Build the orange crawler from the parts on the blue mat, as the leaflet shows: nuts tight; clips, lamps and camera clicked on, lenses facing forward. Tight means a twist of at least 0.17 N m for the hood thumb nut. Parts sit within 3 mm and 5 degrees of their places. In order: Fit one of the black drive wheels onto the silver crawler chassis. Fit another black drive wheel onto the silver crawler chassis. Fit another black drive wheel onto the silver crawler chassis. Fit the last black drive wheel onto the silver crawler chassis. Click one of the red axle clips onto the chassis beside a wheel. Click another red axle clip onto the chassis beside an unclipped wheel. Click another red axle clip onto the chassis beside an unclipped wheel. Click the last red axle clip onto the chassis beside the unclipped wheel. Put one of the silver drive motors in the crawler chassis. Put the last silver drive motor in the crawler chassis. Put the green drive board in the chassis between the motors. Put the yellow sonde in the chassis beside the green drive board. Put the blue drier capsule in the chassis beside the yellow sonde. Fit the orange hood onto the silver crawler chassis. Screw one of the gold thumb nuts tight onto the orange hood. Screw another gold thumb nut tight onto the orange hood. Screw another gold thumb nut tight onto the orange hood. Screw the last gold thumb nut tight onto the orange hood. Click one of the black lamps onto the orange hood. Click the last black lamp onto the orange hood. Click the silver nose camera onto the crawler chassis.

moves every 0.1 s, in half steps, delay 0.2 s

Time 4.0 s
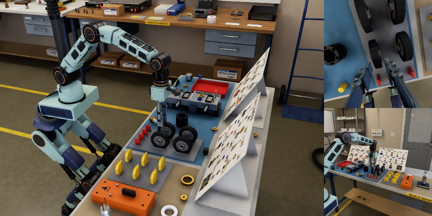C531 R496689535499600500463500407033e424598581

hold
R500500500
R499498498500500500467
hold
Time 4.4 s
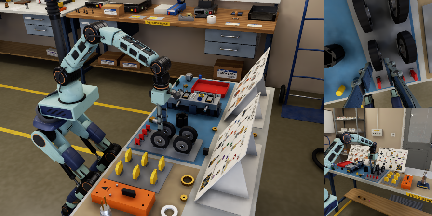C531 R497691536500600500463500407033e425598581

R500500500
hold
hold
hold
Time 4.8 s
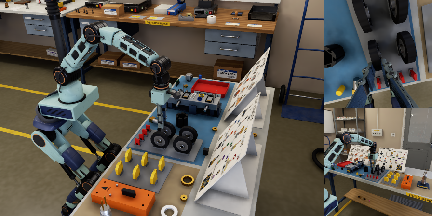C531 R496691535500600500463500407018e425598581

hold
hold
R501472504
R504446513
R513442544
